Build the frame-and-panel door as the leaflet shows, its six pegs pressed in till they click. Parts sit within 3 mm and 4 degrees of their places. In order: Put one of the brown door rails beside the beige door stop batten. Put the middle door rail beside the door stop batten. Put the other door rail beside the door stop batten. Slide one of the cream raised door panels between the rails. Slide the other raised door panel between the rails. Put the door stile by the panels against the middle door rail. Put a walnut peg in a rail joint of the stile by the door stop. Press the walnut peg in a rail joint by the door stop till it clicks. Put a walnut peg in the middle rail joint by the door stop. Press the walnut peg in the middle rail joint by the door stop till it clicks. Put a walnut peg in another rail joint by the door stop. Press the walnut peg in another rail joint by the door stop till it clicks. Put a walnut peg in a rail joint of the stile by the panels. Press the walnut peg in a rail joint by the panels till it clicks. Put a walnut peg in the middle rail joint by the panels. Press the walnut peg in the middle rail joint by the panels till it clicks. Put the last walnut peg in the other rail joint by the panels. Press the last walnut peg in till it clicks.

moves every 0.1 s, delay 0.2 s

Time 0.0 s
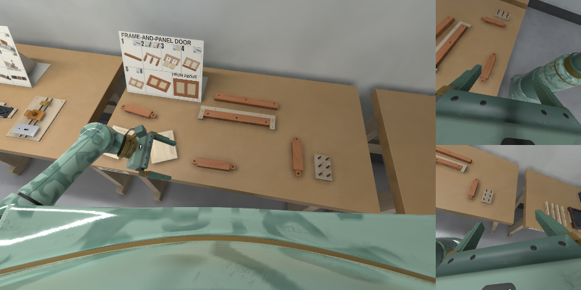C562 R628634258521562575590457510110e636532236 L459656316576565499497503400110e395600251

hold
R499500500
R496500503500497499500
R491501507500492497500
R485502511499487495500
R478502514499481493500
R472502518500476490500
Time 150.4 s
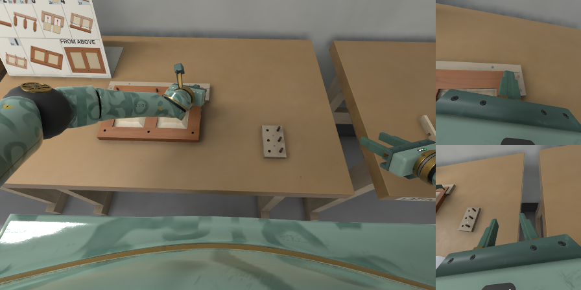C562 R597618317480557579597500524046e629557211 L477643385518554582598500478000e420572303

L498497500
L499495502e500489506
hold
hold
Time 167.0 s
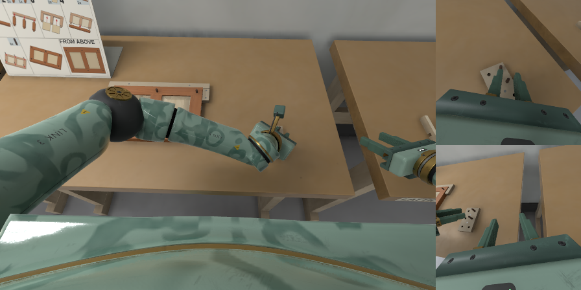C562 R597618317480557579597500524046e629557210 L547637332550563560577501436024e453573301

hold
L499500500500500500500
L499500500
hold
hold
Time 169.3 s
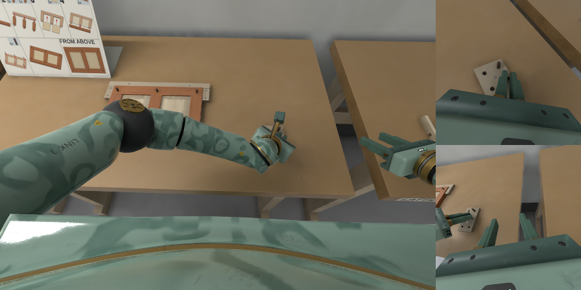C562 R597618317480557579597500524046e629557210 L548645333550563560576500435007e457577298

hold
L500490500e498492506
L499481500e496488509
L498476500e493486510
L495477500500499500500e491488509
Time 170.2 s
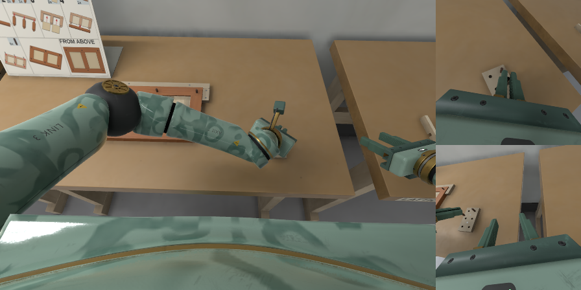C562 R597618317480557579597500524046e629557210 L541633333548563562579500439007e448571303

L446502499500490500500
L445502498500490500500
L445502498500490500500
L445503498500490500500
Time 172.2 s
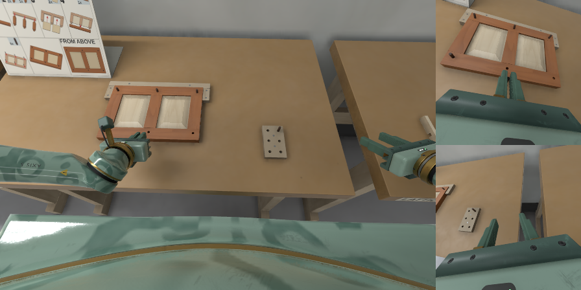C562 R597618317480557579597500524046e629557210 L437636329501563578600500498007e376564276

L500500499
hold
hold
hold
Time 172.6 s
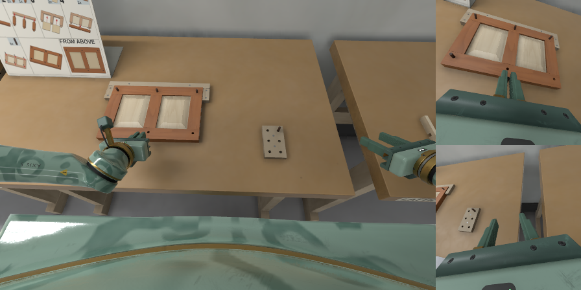C562 R597618317480557579597500524046e629557210 L437637329501563578600500499007e376564275

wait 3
L501502509
L502504519500500501500e508498512
L502505524
L501505522
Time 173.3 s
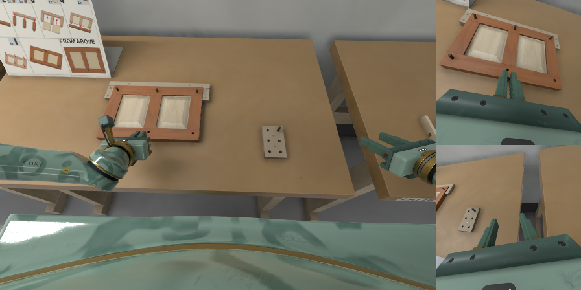C562 R597618317480557579597500524046e629557210 L438638333501562578600500499007e378564278

L500504517
L500503511
L500504505
L499504502
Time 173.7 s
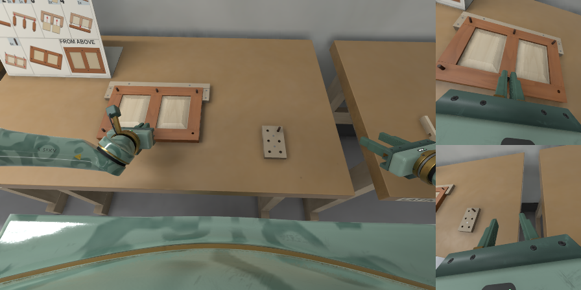C562 R597618317480557579597500524046e629557210 L438640340501563578600500499007e381564281

L500504500
L500504499
L500504499
L500503500
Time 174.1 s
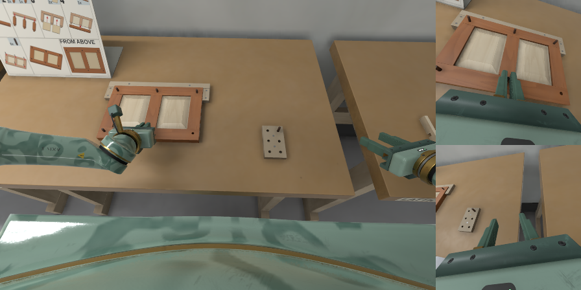C562 R597618317480557579597500524046e629557210 L438641341501563578600500499007e381565281

L500502500
hold
hold
hold
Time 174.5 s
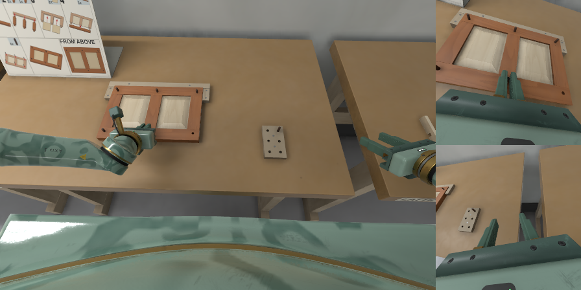C562 R597618317480558579597500524046e629557210 L438643341501563578600500499007e381566281

L500503500
L500507500
L500508499
L500505499500500500510
hold
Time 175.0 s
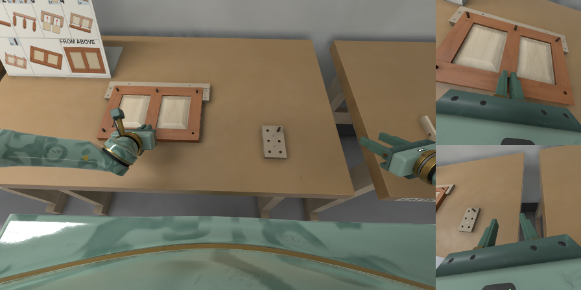C562 R597618317480558579597500524046e629557210 L438645341501563578600500499007e382567282

hold
hold
hold
L500495500
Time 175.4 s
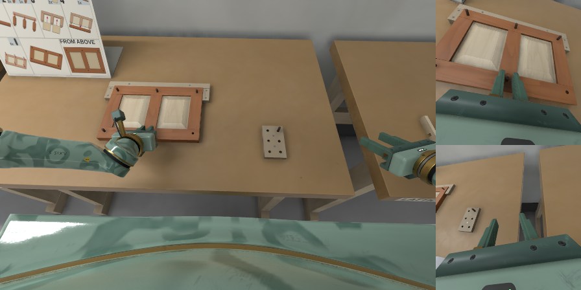C562 R597618317480557579597500524046e629557210 L438645341501563578600500499017e382567282

L500490499
L500489499
L499491499
L500495499
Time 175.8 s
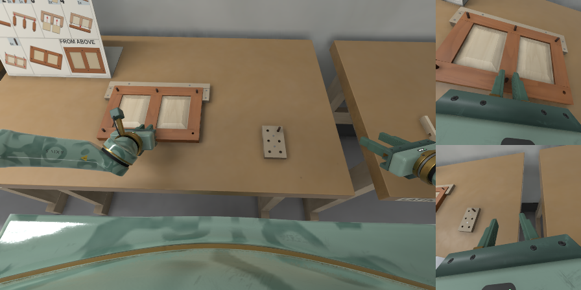C562 R597618317480557579597500524046e629557210 L438642341501563578600500499017e381566281

hold
hold
L500500500500500500483
hold
hold
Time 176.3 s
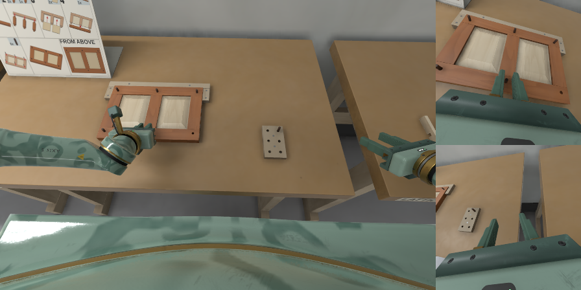C562 R597618317480557579597500524046e629557210 L438641340501563578600500499017e381565281

hold
hold
L500503500
L500507500
L500510498
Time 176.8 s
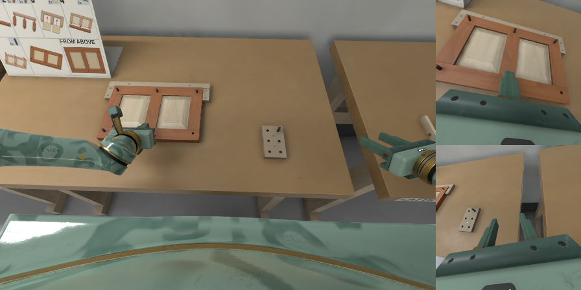C562 R597618317480557579597500524046e629557210 L438642340501563578600500499000e381565281

L500510497
L499513496
L498516497
hold
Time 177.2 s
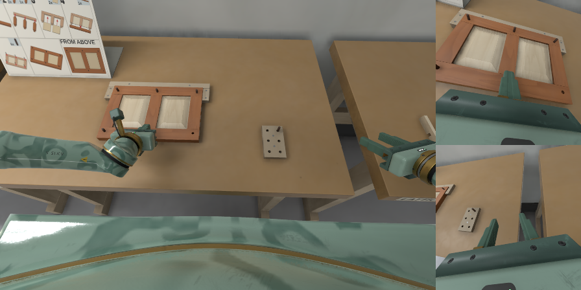C562 R597618317480557579597500524046e629557211 L438643341501561580600501498000e381567281

L497514497
L497505498e500496504
L497497500
L498495502
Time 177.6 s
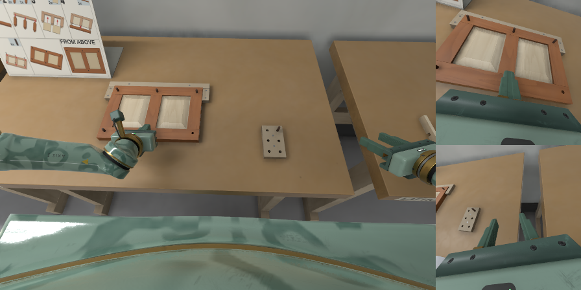C562 R597618317480557579597500524046e629557211 L438643340501561580600500499000e381567281

hold
hold
hold
L503488500500501500500
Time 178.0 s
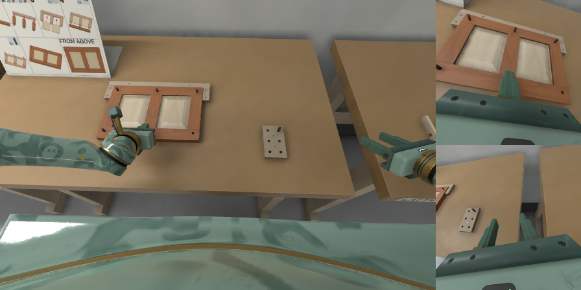C562 R597618317480557579597500524046e629557210 L438641340501562578600500499000e381565282

L509479501
L519479500500503500500
L530486500500505500524
L541493501500507500500
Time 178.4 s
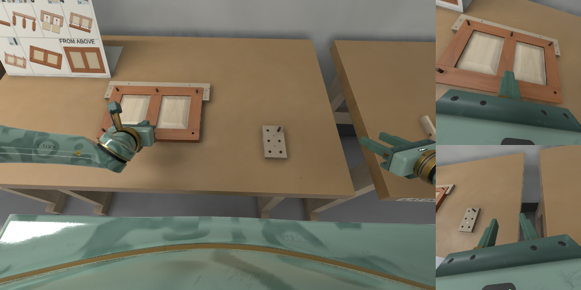C562 R597618317480557579597500524046e629557210 L442635340503563578600500497000e381563282

L550499501500509500500e527509521
L553502500500510500500e532510522
L554502500500509499500e534510521
L554501500500509499500e535510519
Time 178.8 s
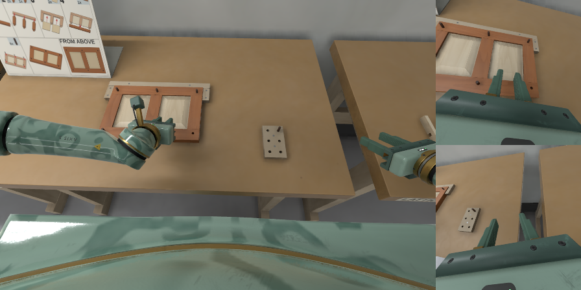C562 R597618317480558579597500524046e629557210 L461634341512563577599501485024e391566290

L554501500500509500500e536509517
L554501500500510500500e537507516
L554502499500510500500e538506514
L554502499500510500500e539505513
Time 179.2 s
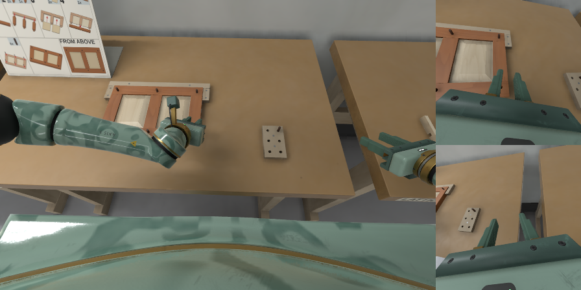C562 R597618317480558579597500524046e629557210 L484635341522563575596500472024e406570298

L553501500501509500500e540503511
L553501500500509499500
L554501500500509499500
L554502499500510500500
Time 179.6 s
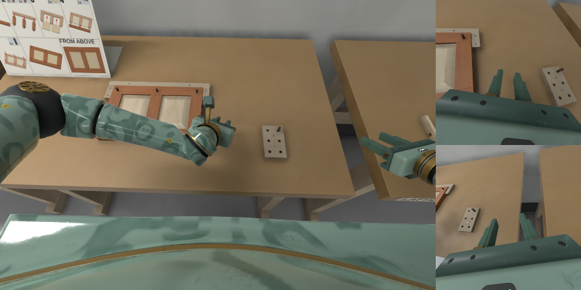C562 R597618317480558579597500524046e629557210 L506636341532562572591500459024e423572303

L553502499500510500500
L553501500500510500500
L552501500500509499500
L548501500500508499500
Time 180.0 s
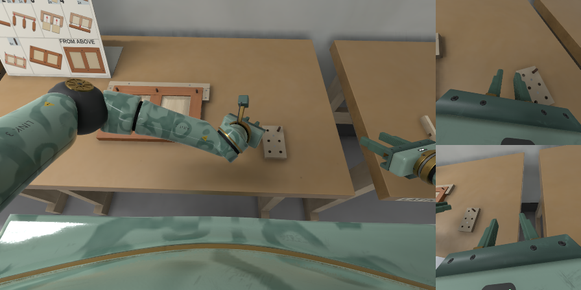C562 R597618317480558579597500524046e629557210 L529637342541562567585500447024e441572304

L542502499500508500500
L528501499
L513500500500503500500
L503500500
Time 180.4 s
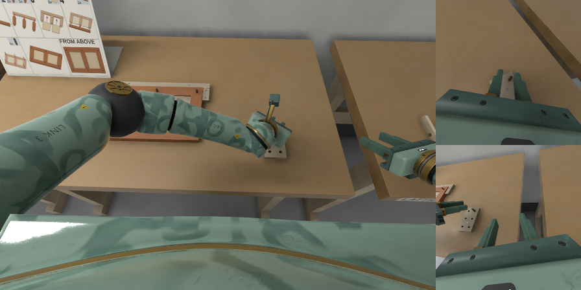C562 R597618317480558579597500524046e629557210 L546637342548562562579501439024e455571302

hold
hold
hold
L502508502
L504516505
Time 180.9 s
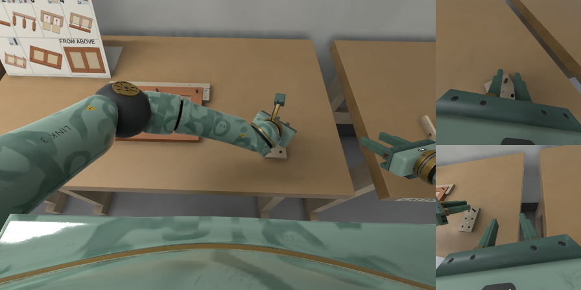C562 R597618317480558579597500524046e629557210 L547637342548562562578500438024e456571301

L504519504
L502516503
L500510501
hold
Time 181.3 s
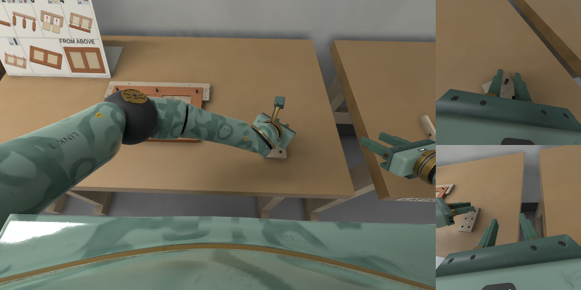C562 R597618317480558579597500524046e629557210 L549644343548562562578500438024e460574298

hold
L500500499500500500476
hold
hold
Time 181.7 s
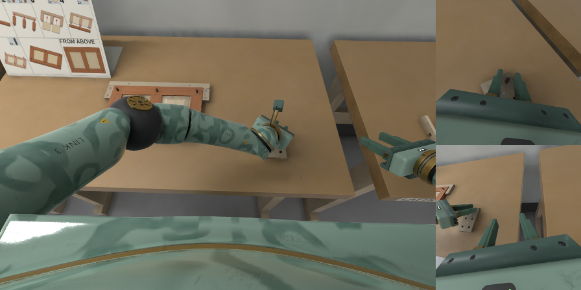C562 R597618317480558579597500524046e629557210 L549645344548562562578500438024e461575298

hold
hold
hold
L500490500
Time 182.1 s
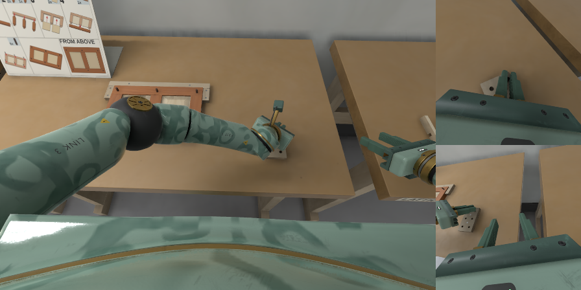C562 R597618317480557579597500524046e629557210 L549645343548562562578500438007e461575298

L499481500
L498476500e493484512
L495476500500499500500
L483482497500497500500
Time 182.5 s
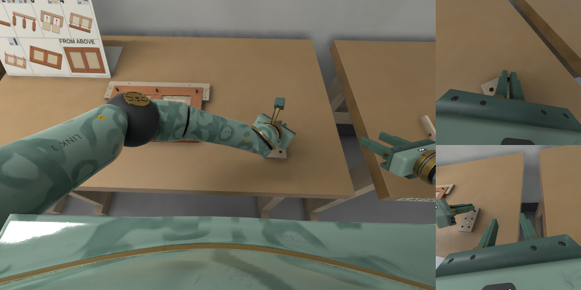C562 R597618317480557579597500524046e629557210 L549640343548562562578500438007e458571301

L468489494500495500500
L454496492500494499500
L446500491500493499500
L443503489500492500500
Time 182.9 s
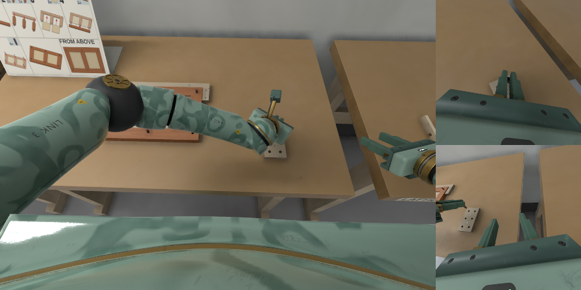C562 R597618317480557579597500524046e629557210 L539634342546562564581500442007e446569304

L442503489500491501500
L441503489500491500500e454504494
L441504489500492500500
L442504489500492500500
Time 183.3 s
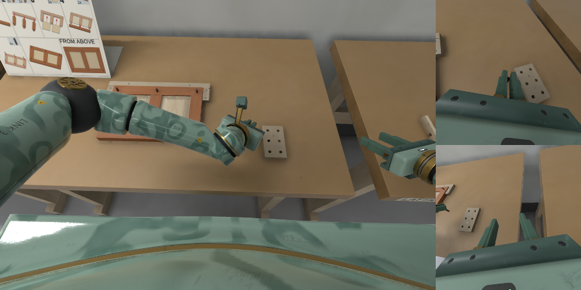C562 R597618317480557579597500524046e629557210 L516634337538562568587500451007e426572303

L441504489500491500500
L441504489500491500500
L442504489500492501500
L449503490500493501500e464495483
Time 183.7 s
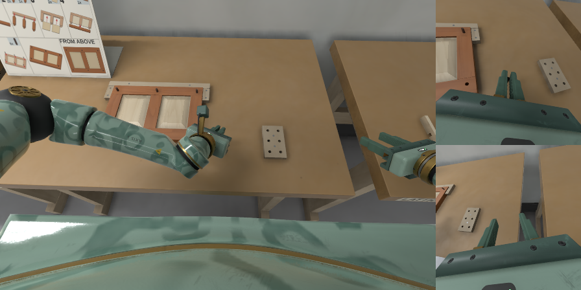C562 R597618317480557579597500524046e629557210 L492636332530562572592499462007e407573297

L459502492500494500500
L477501496
L491501498
hold
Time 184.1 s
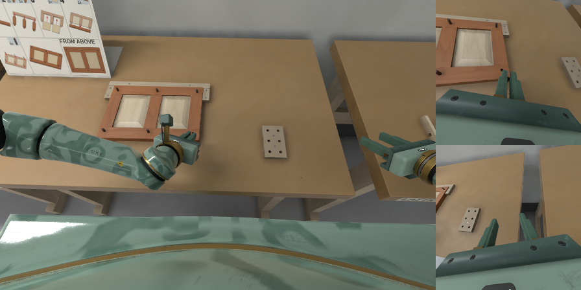C562 R597618317480557579597500524046e629557210 L473637329523562575596499470007e395571291

hold
hold
hold
hold
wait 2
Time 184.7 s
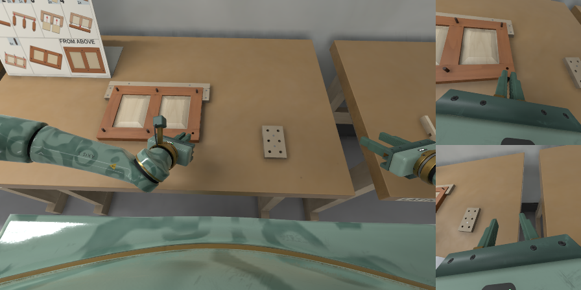C562 R597618317480557579597500524046e629557210 L472637329523562575596500471007e395571291

L503502509
L505504518
L507504523
L506505521
L505505516
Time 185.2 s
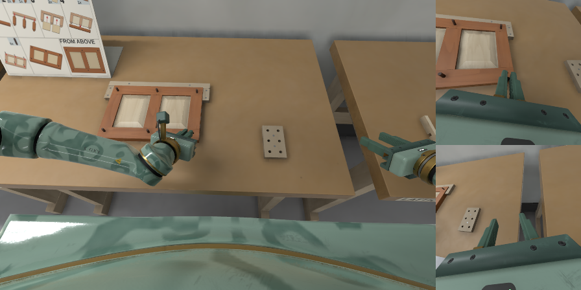C562 R597618317480558579597500524046e629557210 L474638335523562575596500471007e397570293

L503504511
L502503506
L500503501
L499504499
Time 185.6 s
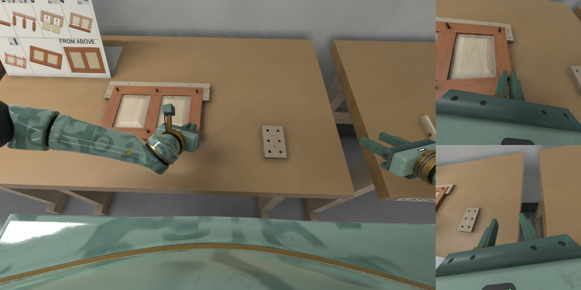C562 R597618317480558579597500524046e629557210 L476640340523562575596500471007e400570295

L499504499
L500504500
L500504500
hold
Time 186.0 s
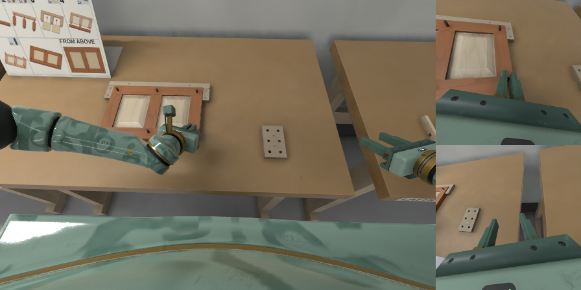C562 R597618317480557579597500524046e629557210 L476642340523562575596500471007e401571294

L500501499
hold
hold
L500504500
L500507500
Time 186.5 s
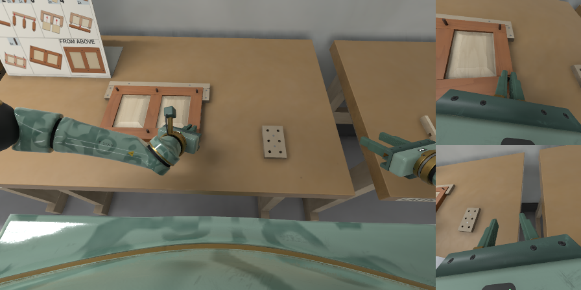C562 R597618317480558579597500524046e629557210 L476642340523562575596500471007e401571294

L500507500
L500505499500500501511
hold
hold
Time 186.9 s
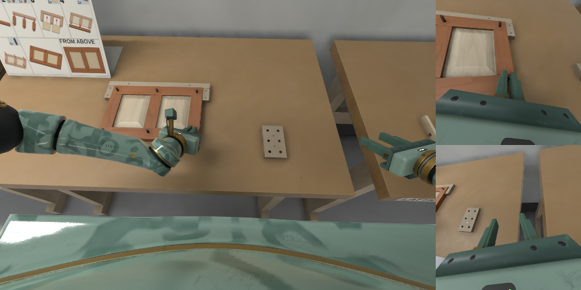C562 R597618317480558579597500524046e629557210 L476645340523562575596500471011e402573294

hold
hold
L500494500
L499489499e497493503
L499489499e497493503
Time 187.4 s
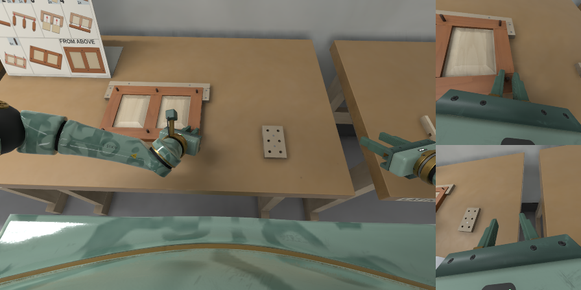C562 R597618317480558579597500524046e629557210 L476645340523562575596500471017e402573294

L500492498e498495501
L500495499
hold
L500500500
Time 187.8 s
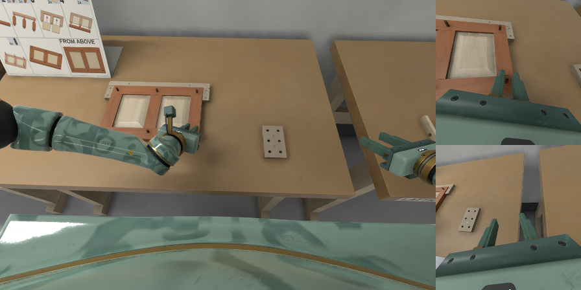C562 R597618317480557579597500524046e629557210 L476641339523562575596500471017e401571295

L500499500500500500483
L500499500
hold
hold
L500502500
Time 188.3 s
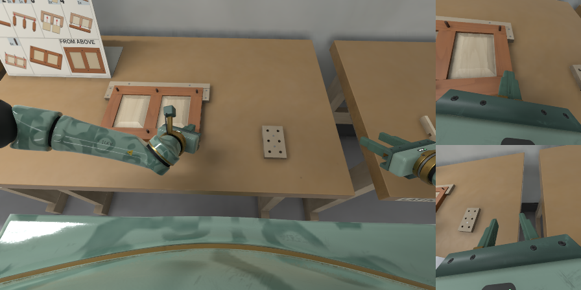C562 R597618317480557579597500524046e629557210 L475641339523562575596501471000e401570295

L500505500
L500508499
L500510498
L499512497
